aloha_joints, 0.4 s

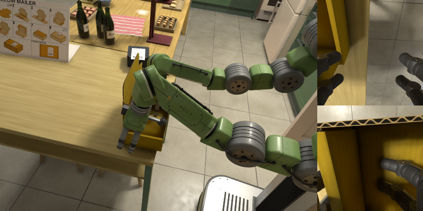R joints -13 20 43 38 41 -124 -41, 601 -91 794, 1 -4 -100, -12 99 -4, 40, tips 18 -34 147, 18 22 142, -18 17 143, -18 -32 147. L joints -1 1 76 40 47 -133 -32, 597 197 922, 21 3 -98, -15 99 0, 80, tips 18 48 146, 18 -48 147, -18 -48 147, -18 47 146. Torso joints 645. Base. Camera 401 626 1538, 18 -69 -70, -94 -33 9
[-0.017, 0.024, 1.321, 0.703, 0.823, -2.324, -0.558, 0.63, 0.018, 0.048, 0.146, 0.018, -0.048, 0.147, -0.018, -0.048, 0.147, -0.018, 0.047, 0.146, -0.225, 0.349, 0.743, 0.658, 0.712, -2.170, -0.716, 0.32, 0.018, -0.034, 0.147, 0.018, 0.022, 0.142, -0.018, 0.017, 0.143, -0.018, -0.032, 0.147, 0.645, 0.000, 0.000, 0.000]

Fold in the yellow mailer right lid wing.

[-0.124, -0.235, 1.529, 0.718, 0.850, -2.463, -0.362, 0.48, 0.018, 0.040, 0.146, 0.018, -0.030, 0.145, -0.018, -0.030, 0.145, -0.018, 0.029, 0.145, -0.216, 0.295, 0.937, 0.627, 0.835, -2.370, -0.604, 0.42, 0.018, -0.036, 0.147, 0.018, 0.036, 0.147, -0.018, 0.036, 0.147, -0.018, -0.036, 0.147, 0.645, 0.000, 0.000, 0.000]
